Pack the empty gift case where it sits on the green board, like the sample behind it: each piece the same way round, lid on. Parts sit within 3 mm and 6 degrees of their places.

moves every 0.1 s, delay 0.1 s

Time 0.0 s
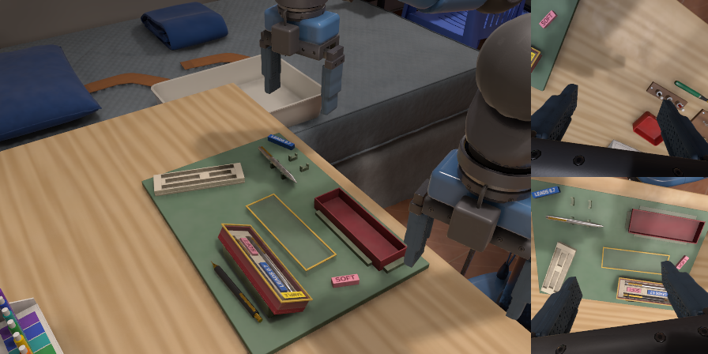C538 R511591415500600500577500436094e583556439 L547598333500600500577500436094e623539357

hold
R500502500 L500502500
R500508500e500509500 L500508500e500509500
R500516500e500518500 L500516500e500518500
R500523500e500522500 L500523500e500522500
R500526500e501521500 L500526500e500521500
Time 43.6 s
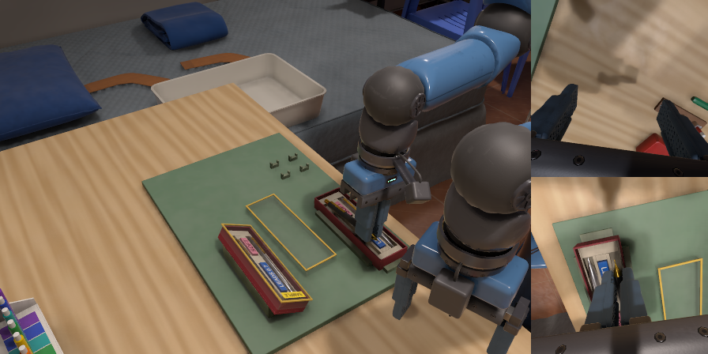C538 R536636388495600495414493450010e596579447 L547620333500600500577500436094e623562357

R500503500
R500505500
R501505500
R500504501
R500504501
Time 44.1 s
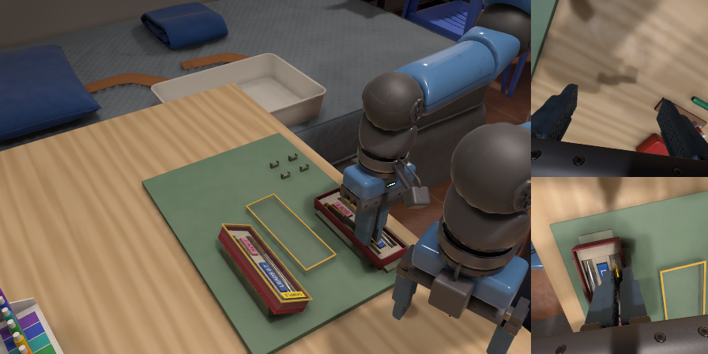C538 R536638388495600495414493450010e596579447 L547620333500600500577500436094e623562357

R499502501
R499501501500500501507
hold
hold
hold
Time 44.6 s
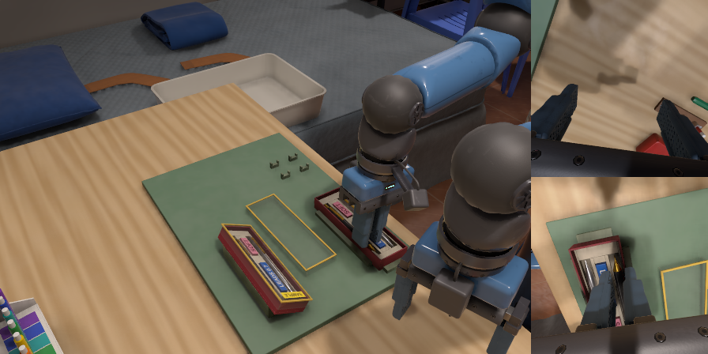C538 R536639388494600495414493450017e596579447 L547620333500600500577500436094e623562357

hold
hold
R500494501
R500488501
R496490500
R489495500501500499540
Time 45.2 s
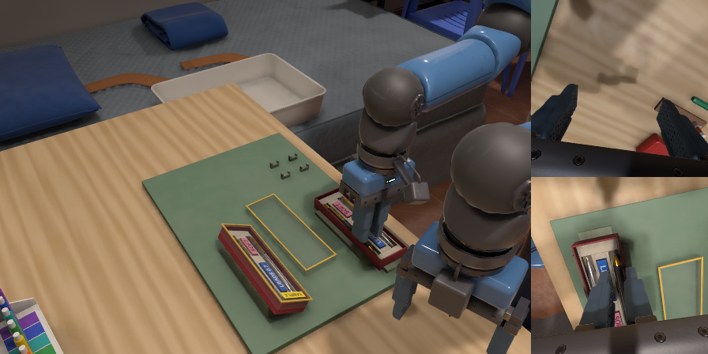C538 R535636388494600495414493450017e597579447 L547620333500600500577500436094e623562357

R475499500502499498540
R462501500502498497540
R456505500503498497540
R458509501503498498540
R471507501502498499531
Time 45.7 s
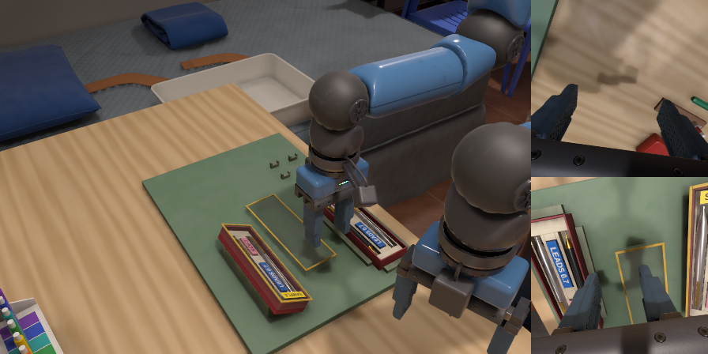C538 R518637389499600499415498447052e585579437 L547620333500600500577500436094e623562357

R484504501
R494501500
R499500500500500500500
hold
hold
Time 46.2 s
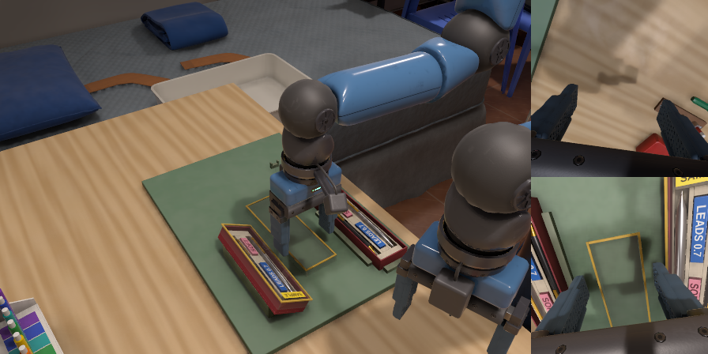C538 R512639389500600500416500446076e578578433 L547620333500600500577500436094e623562357

hold
R500502500
R500504500
R500505500
R500505500
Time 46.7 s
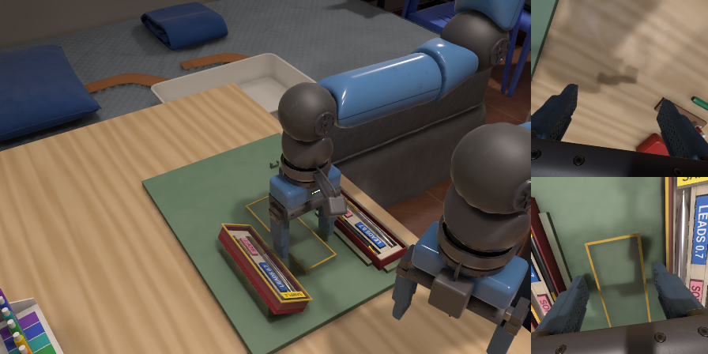C538 R511640389500600500416500446076e578578433 L547620333500600500577500436094e623562357

R500505500
R500506500
R501506500
R500504500
R500503500
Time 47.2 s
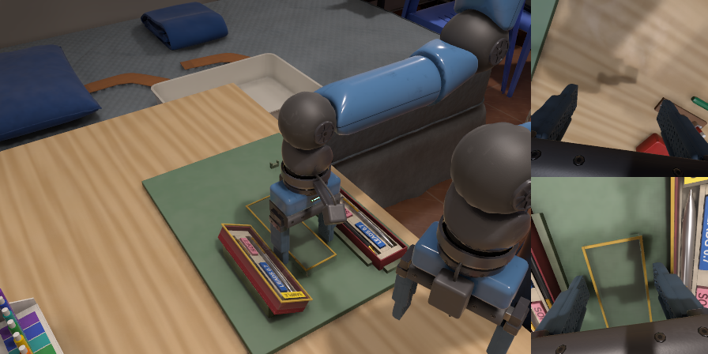C538 R512643389500600500416500446076e578578433 L547620333500600500577500436094e623562357

hold
hold
R500500500501500500479
hold
hold
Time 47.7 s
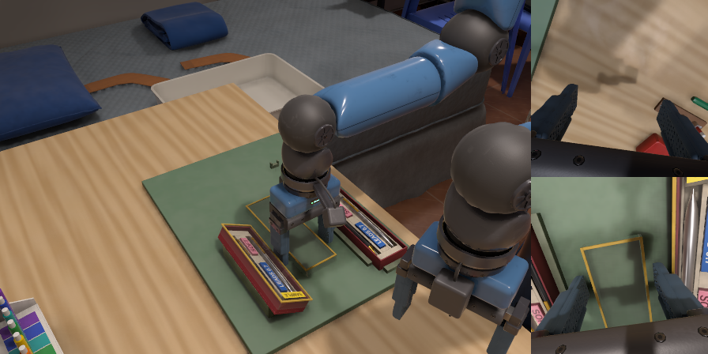C538 R511644389500600501416500446076e578578433 L547620333500600500577500436094e623562357

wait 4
R500500500500500500495
hold
hold
R501491500 L502500495500499500500
R501483500 L504499488500497500500
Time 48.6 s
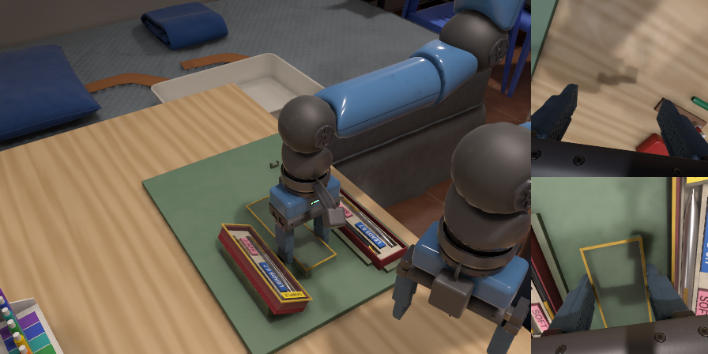C538 R511644389500600501416501446059e578578432 L547620333500600500577500436094e623562357

R506478500 L509499478500495500500
R514477500 L512500471500493500500
R529485499502501499500 L510500475500494500500
R543496498504502498500 L506499484500497500500
R549503499504502497500 L503499493
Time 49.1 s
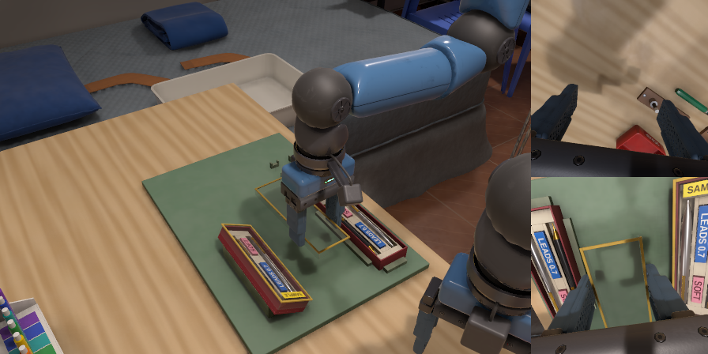C538 R518634388501600502415501447059e582578435 L551621322500600500583500444094e625562352

R547505499503502497500
R534505499502501498500
R519504500502500498500
R507502500
L500500500500499500500
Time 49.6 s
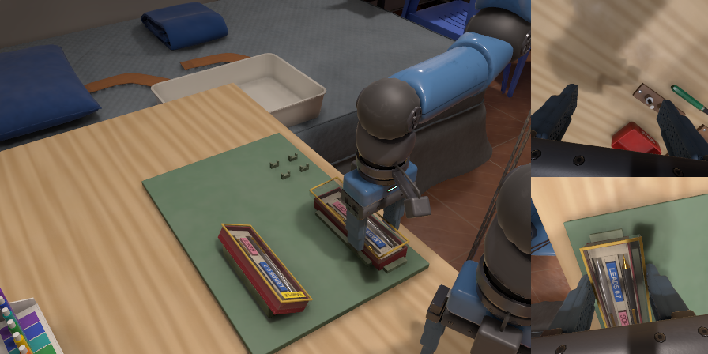C538 R539636388504600507414508449059e591579441 L552620320500600500583500444094e625562351

hold
hold
hold
hold
R501500501 L500500500
